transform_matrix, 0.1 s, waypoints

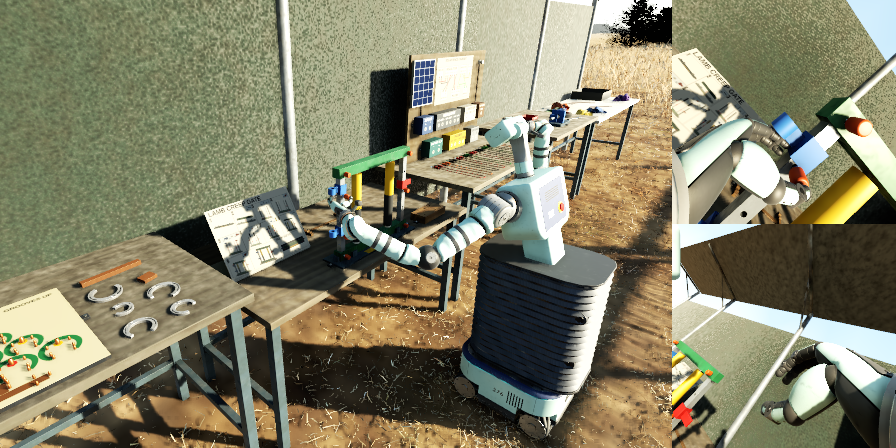R 376 -329 467, 56 69 -47, 39 27 88, 33, tips 13 16 104, 20 62 105, 5 62 105. L 612 537 304, 45 -88 17, -88 -46 -7, 51, tips 13 -8 104, 19 -71 105, 5 -71 105. Base. Camera -468 1649 883, 65 -64 -41, -71 -70 -2
right matrix: -0.731 0.394 0.557 0.376 0.672 0.275 0.687 -0.329 0.117 0.877 -0.466 0.467; gripper: 0.033; thumb: 0.013 0.016 0.104; index: 0.020 0.062 0.105; middle: 0.005 0.062 0.105
left matrix: -0.136 -0.883 0.449 0.612 0.119 -0.464 -0.878 0.537 0.984 -0.066 0.169 0.304; gripper: 0.051; thumb: 0.013 -0.008 0.104; index: 0.019 -0.071 0.105; middle: 0.005 -0.071 0.105
base: 0.000 0.000 0.000

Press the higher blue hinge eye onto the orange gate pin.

right matrix: -0.724 0.396 0.564 0.376 0.680 0.272 0.681 -0.329 0.116 0.877 -0.467 0.467; index: 0.020 0.061 0.105; middle: 0.005 0.061 0.105
left matrix: -0.145 -0.882 0.449 0.613 0.117 -0.466 -0.877 0.538 0.982 -0.075 0.171 0.305; gripper: 0.045; thumb: 0.013 -0.012 0.105; index: 0.020 -0.067 0.105; middle: 0.005 -0.067 0.105
base: 0.000 0.001 0.000
